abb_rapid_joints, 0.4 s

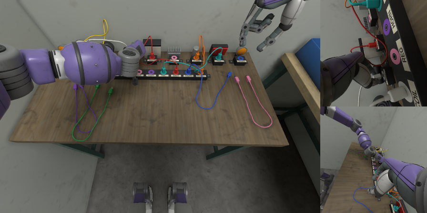R joints 109 68 -67 100 120 -81 -27, 448 -230 268, -23 10 -97, 41 91 -1, 14, tips 15 26 124, 15 67 125, 6 43 74, -10 41 66. L joints 98 30 -104 86 -1 -59 33, 671 142 55, 62 60 -50, -70 72 0, 3, tips 15 -33 124, 16 -57 126, 7 -45 63, -10 -44 55. Torso joints 421. Base. Head 0 62. Camera 154 0 483, 47 0 -88, 0 -100 0
T_ROB_R: MoveAbsJ [109.2,67.6,-67.4,100.0,119.9,-80.7,-27.2], vmax, fine, tool0;
T_ROB_R: g_MoveTo 14.1;
T_ROB_R: Set_thumb [15.5,26.3,124.4];
T_ROB_R: Set_index [15.2,67.4,125.4];
T_ROB_R: Set_middle [6.4,43.4,74.0];
T_ROB_R: Set_ring [-10.0,40.6,66.2];
T_ROB_L: MoveAbsJ [98.4,29.7,-103.7,86.3,-1.3,-59.1,33.1], vmax, fine, tool0;
T_ROB_L: g_MoveTo 3.1;
T_ROB_L: Set_thumb [15.4,-32.9,124.1];
T_ROB_L: Set_index [15.8,-57.2,125.8];
T_ROB_L: Set_middle [6.7,-44.8,62.9];
T_ROB_L: Set_ring [-10.2,-43.6,55.5];
Set_torso [421.2];
Set_base [0.0,0.0,0.0];
Set_head [0.1,61.9];

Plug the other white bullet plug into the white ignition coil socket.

T_ROB_R: MoveAbsJ [109.2,67.5,-67.5,100.0,119.9,-80.7,-27.2], vmax, fine, tool0;
T_ROB_R: g_MoveTo 13.9;
T_ROB_R: Set_thumb [15.4,26.4,124.4];
T_ROB_R: Set_index [15.2,67.7,124.9];
T_ROB_R: Set_middle [6.3,43.4,74.1];
T_ROB_R: Set_ring [-10.0,41.0,65.8];
T_ROB_L: MoveAbsJ [97.9,30.3,-103.3,86.5,-1.6,-58.1,34.3], vmax, fine, tool0;
T_ROB_L: g_MoveTo 0.1;
T_ROB_L: Set_thumb [16.2,-46.5,120.1];
T_ROB_L: Set_index [18.3,-43.3,120.3];
T_ROB_L: Set_middle [6.7,-44.6,63.1];
T_ROB_L: Set_ring [-10.2,-43.0,55.8];
Set_base [-0.1,0.0,0.0];
